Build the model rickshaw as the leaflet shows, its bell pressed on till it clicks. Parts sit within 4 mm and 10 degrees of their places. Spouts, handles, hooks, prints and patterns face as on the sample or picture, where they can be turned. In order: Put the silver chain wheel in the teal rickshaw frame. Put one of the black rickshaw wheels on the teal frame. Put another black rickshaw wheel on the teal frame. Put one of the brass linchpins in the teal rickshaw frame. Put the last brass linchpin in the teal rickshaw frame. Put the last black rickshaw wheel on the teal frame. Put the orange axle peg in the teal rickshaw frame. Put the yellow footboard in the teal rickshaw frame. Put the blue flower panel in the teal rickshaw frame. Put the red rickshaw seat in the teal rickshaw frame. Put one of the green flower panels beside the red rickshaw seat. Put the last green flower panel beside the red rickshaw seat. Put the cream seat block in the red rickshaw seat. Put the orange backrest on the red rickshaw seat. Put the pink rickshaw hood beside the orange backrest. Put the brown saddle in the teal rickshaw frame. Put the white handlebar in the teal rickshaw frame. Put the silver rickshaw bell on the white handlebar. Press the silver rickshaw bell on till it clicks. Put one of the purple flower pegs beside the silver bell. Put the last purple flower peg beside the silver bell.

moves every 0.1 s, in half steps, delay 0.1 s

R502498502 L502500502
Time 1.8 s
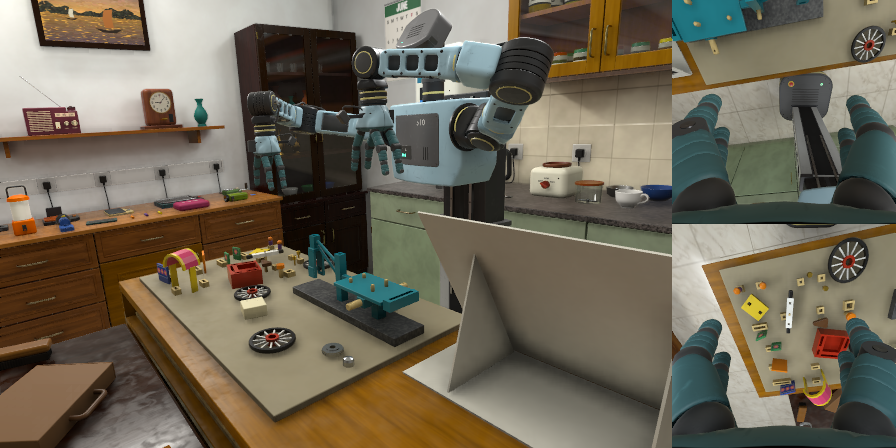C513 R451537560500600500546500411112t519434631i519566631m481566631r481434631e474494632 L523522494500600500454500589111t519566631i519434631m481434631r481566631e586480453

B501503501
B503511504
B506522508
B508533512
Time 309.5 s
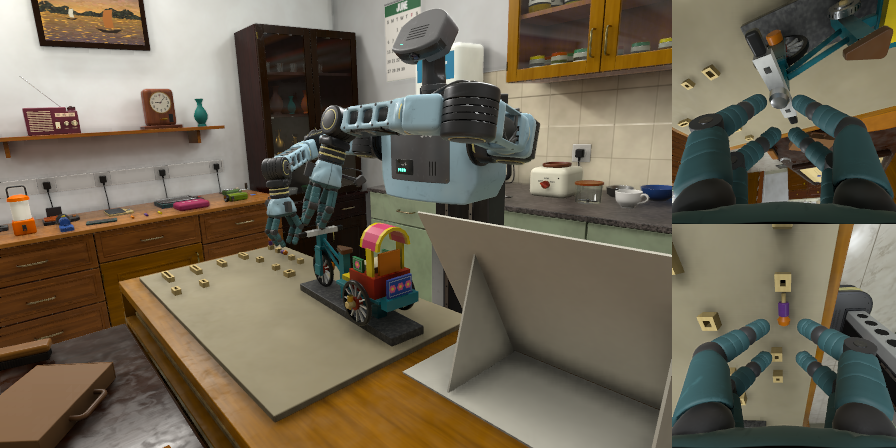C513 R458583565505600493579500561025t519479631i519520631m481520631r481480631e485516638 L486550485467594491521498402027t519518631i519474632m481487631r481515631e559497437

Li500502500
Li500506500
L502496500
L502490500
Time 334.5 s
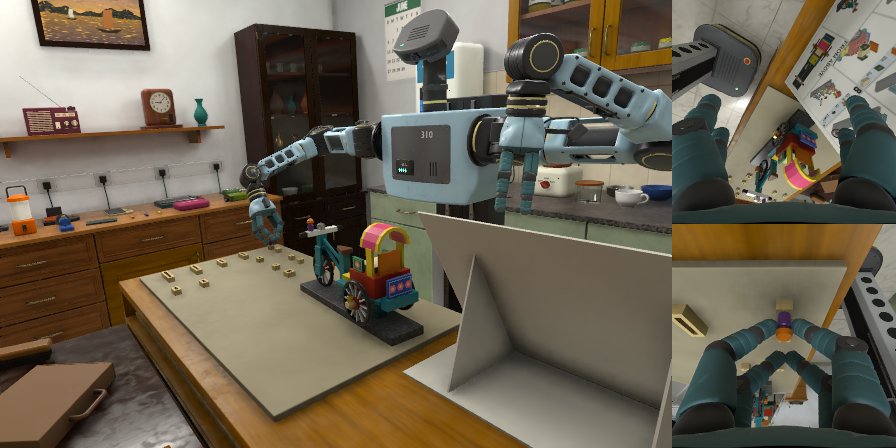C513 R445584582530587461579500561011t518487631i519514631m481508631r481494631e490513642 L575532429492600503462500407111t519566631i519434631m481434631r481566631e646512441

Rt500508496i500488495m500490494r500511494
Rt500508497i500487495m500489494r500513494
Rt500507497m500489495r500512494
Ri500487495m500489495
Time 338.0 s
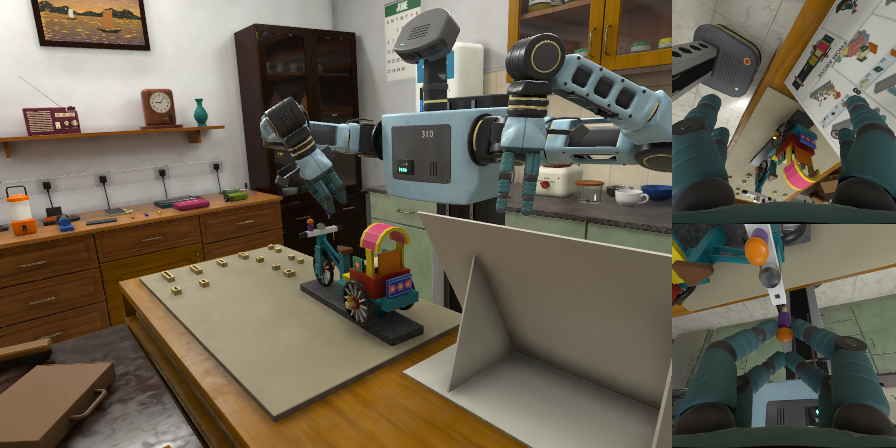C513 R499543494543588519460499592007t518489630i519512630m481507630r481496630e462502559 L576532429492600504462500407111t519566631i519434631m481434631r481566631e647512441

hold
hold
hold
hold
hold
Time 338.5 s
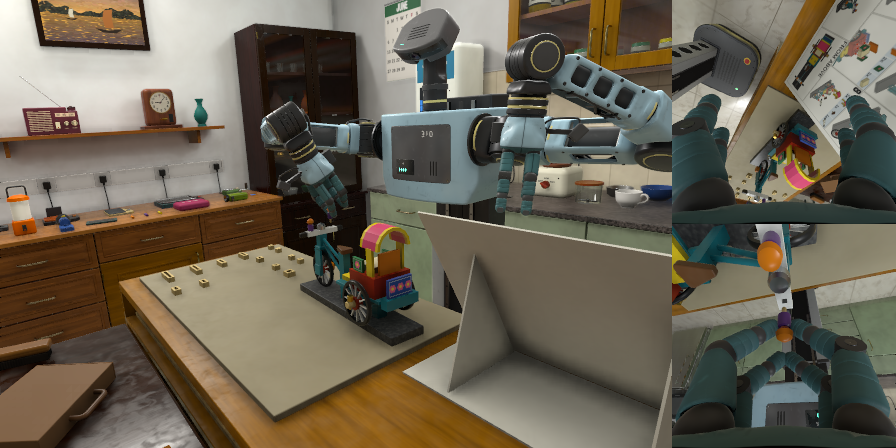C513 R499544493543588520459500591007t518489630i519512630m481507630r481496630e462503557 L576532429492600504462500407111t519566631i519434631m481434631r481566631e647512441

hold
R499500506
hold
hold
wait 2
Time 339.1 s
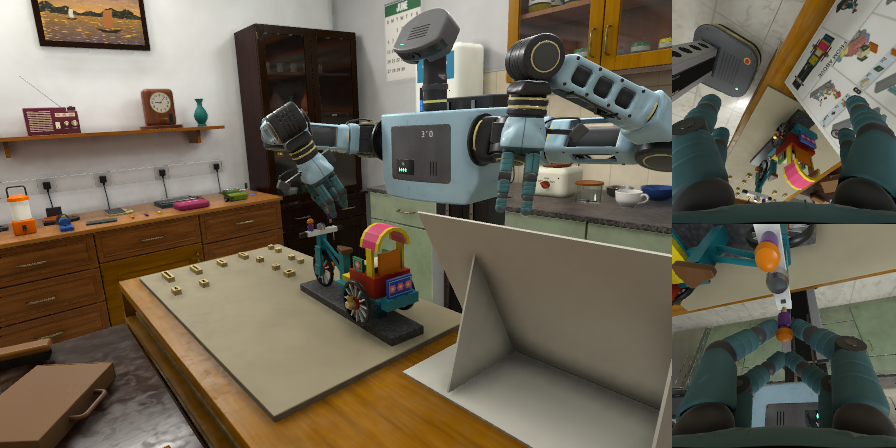C513 R499544493543588519459500591007t518489630i519512630m481507630r481496630e462503558 L576532429492600504462500407111t519566631i519434631m481434631r481566631e647512441

R500502502t500507497i500487494m500488494r500512494
R500504502500502498500i500488495m500489495
R500506502t500506498r500511495
R500508502500504498500m500490496
R500510502i500489496r500510495
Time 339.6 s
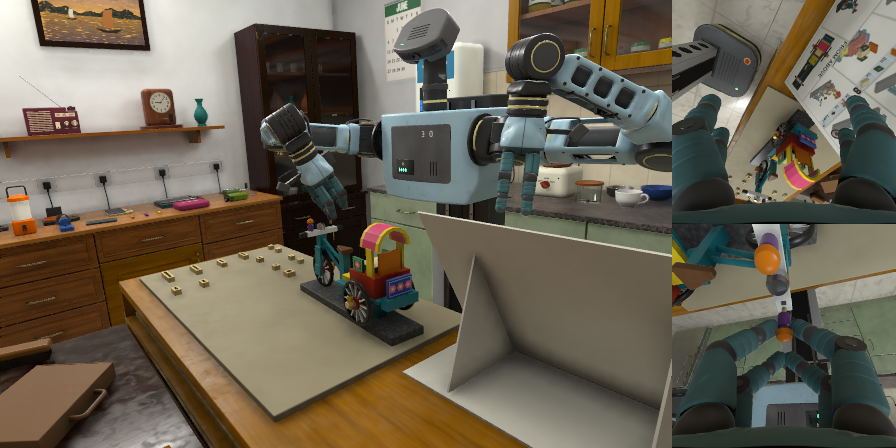C513 R499545493544588519460500591007t518489630i519512630m481507630r481496630e462503558 L576532429492600504462500407111t519566631i519434631m481434631r481566631e647512441

R500510502
R500508502
R501508504
R501508504
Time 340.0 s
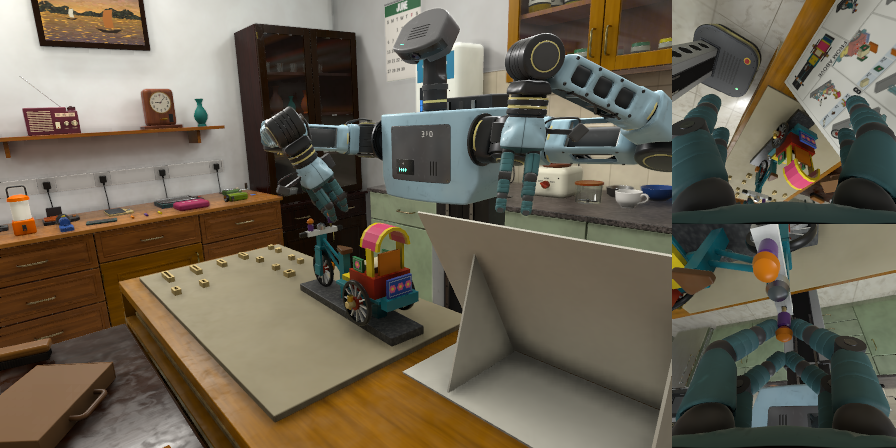C513 R499547493544588519461500592007t518489631i519512631m481507631r481496630e462504558 L576532429492600504462500407111t519566631i519434631m481434631r481566631e647512441

R501508504
hold
R500500502
hold
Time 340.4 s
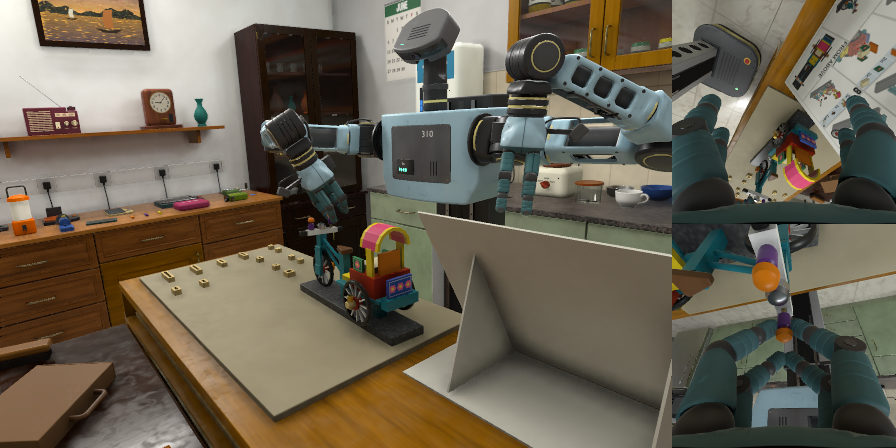C513 R499548493544588519461500592007t518489631i519512631m481507631r481496630e462505558 L576532429492600504462500407111t519566631i519434631m481434631r481566631e647512441

hold
hold
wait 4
R501504504498500502500
R501506504497500505500i500488495m500489495r500511495
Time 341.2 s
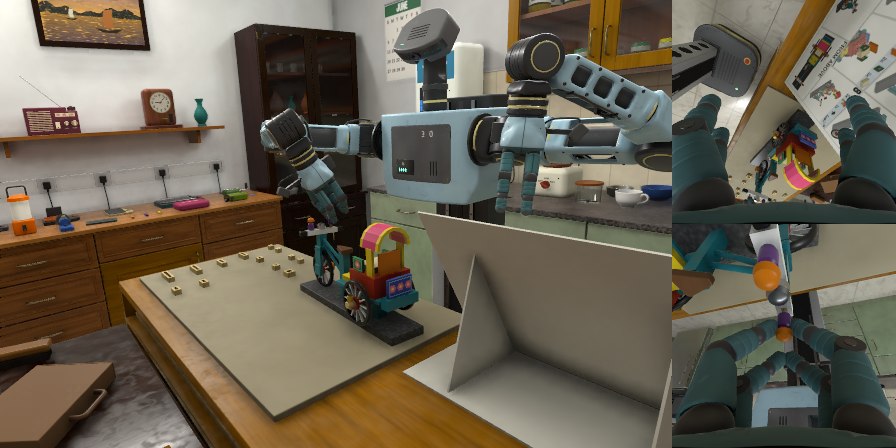C513 R499547493544588519461500592007t518489631i519512631m481507631r481496630e462505558 L576532429492600504462500407111t519566631i519434631m481434631r481566631e647512441

R501508504495500507500
R501510504
R501510504497502507500
R501510504497502505500
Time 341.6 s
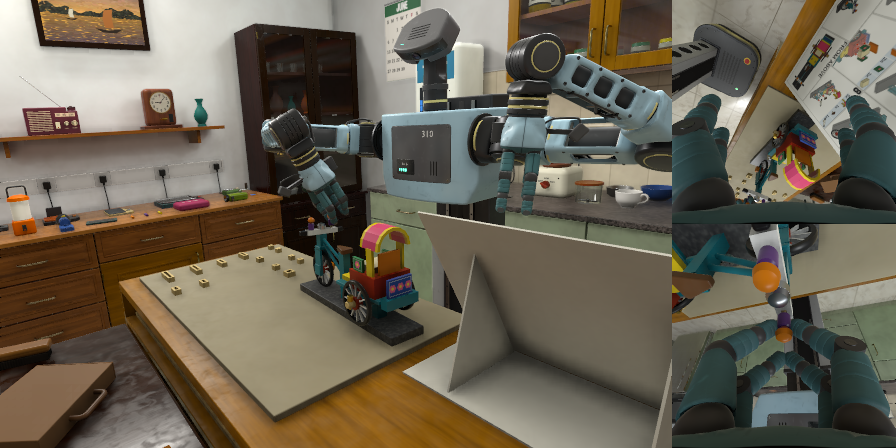C513 R499549493541590517461501592007t518489631i519512630m481507631r481496631e462504558 L576532429492600504462500407111t519566631i519434631m481434631r481566631e647512441

R503510504495502507500
R503510504
R501510504495500507500
hold
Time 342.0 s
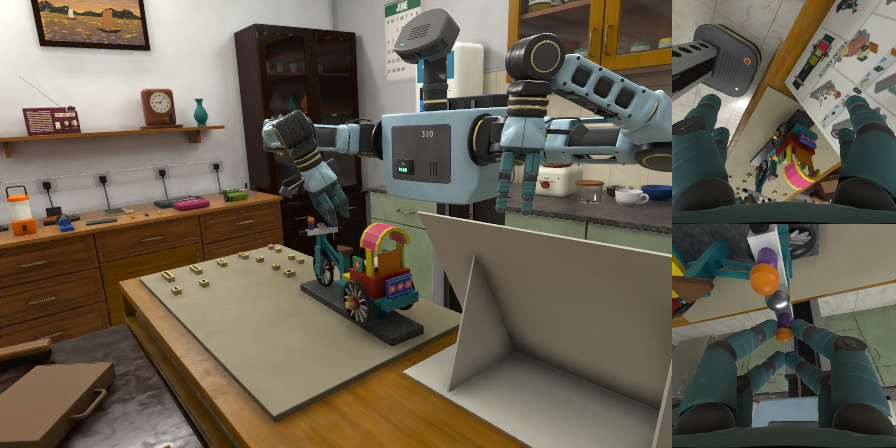C513 R500550493538591515461501592007t518489631i519512630m481507631r481496631e461504559 L576532429492600504462500407111t519566631i519434631m481434631r481566631e647512441

hold
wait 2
R500502502
R500498502t500505498i500491497m500492496r500508496
Rt500502500i500497499m500497499r500503499
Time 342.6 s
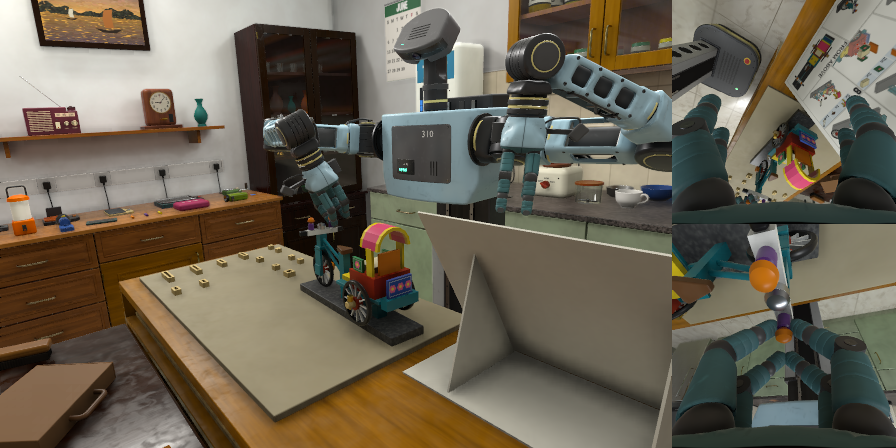C513 R500550493537592514461502592007t518489631i519512630m481507631r481496631e461504560 L576532429492600504462500407111t519566631i519434631m481434631r481566631e646512441

Rt500499500i500501500m500501500r500499500
Rt500497500i500503500m500503500r500497500
Rt500495500i500505500m500505500r500495500
Rt500493500i500507500m500508500r500489500
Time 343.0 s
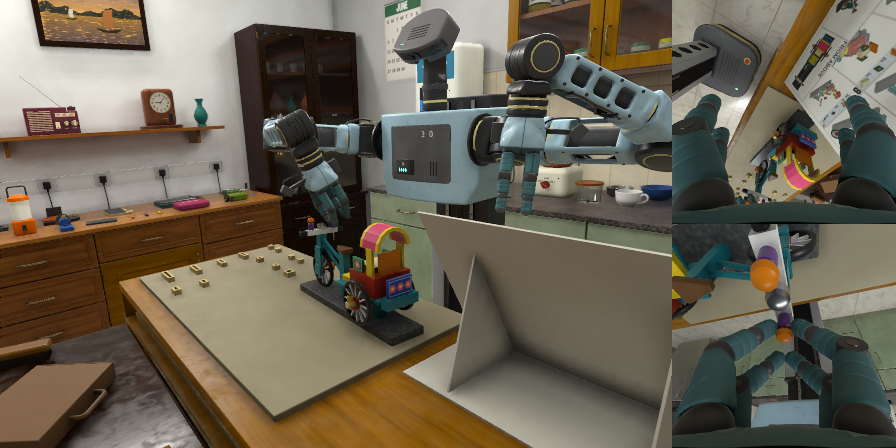C513 R500550493537592514461502592012t518486631i519514631m481509631r481493631e461504560 L575532429492600504462500407111t519566631i519434631m481434631r481566631e646512441

Rt500497500i500504500m500508500
Ri500501500r500492500
hold
hold
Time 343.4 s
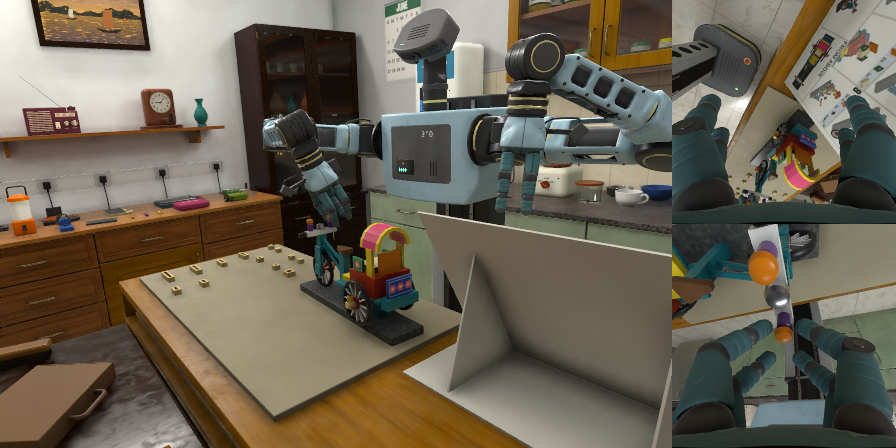C513 R500550493537592514461502592020t518482631i519519631m481517631r481483631e461504560 L576532429492600504462500407111t519566631i519434631m481434631r481566631e647512441

R494480501
R490460500500502500500t500493500i500506500m500507500r500493500
R488444500503514505500t500482500i500518500m500518500r500482500
R490436502506528509500t500473500i500527500m500527500r500473500
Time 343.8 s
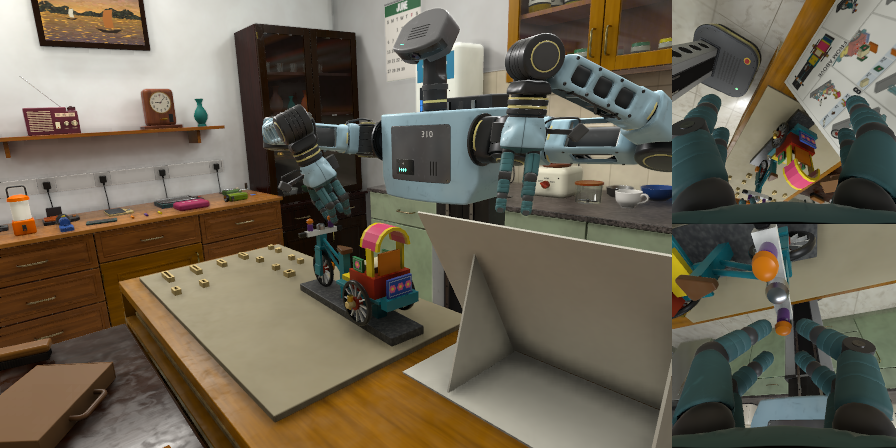C513 R499547493537592514462501592026t518479631i519521631m481521631r481479631e461503560 L575532429492600504462500407111t519566631i519434631m481434631r481566631e647512441

R490432510509542515500i500522500
R486432521510552518500
R478444543510562520500
R468458563511570522500
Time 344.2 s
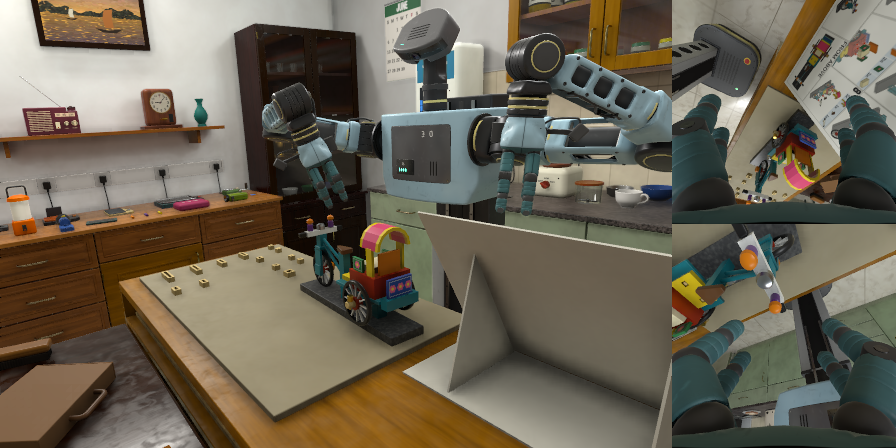C513 R497536494532594510484495599073t518455631i519544631m481544631r481456631e462497562 L576532429492600504462500407111t519566631i519434631m481434631r481566631e647512441

R459474581511578522500
R453486593511582522500e493474607
R450494598509586523500
R450498598506586521500
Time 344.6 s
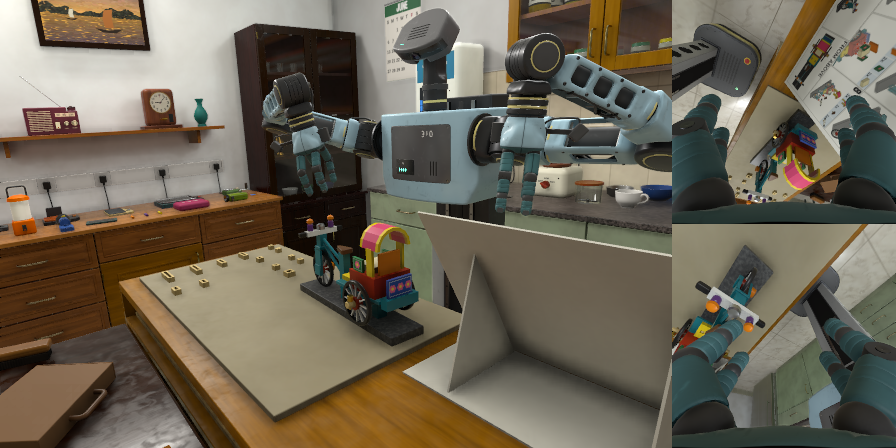C513 R490532506523597503528490595075t518454631i519545631m481545631r481455631e460491576 L575532429492600504462500407111t519566631i519434631m481434631r481566631e647512441

R452500595504584520500
R455500590501582516500
R457500584501576514500
R460500577498568513500
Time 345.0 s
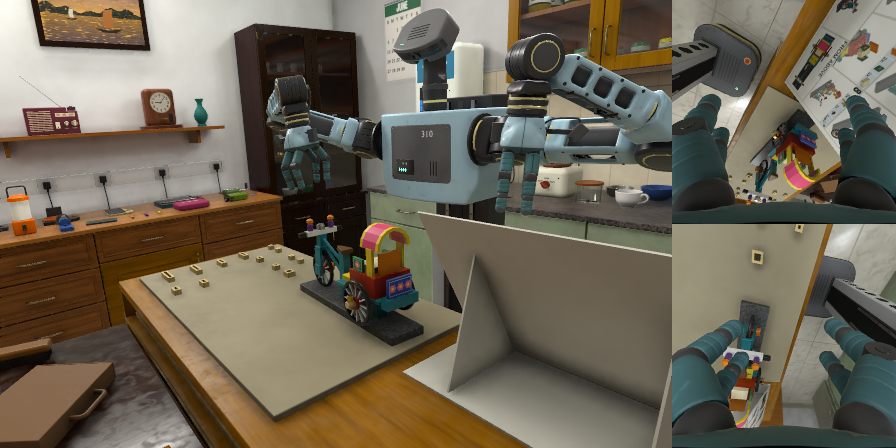C513 R482532521512599496569494572075t518454631i519545631m481546631r481455631e461491595 L576532429492600504462500407111t519566631i519434631m481434631r481566631e647512441

R466500568498558509500
R472502556497548507500
R483500538499532504500
R492500520
